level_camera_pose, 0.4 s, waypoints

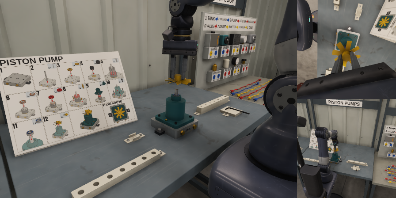R 107 150 659, 0 100 0, -94 0 34, 25. Base. Camera 352, 0 34 94, 100 -1 0
R527537415500600500406500534025 B500500500

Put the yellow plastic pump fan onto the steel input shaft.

R526540414500600500406500534015
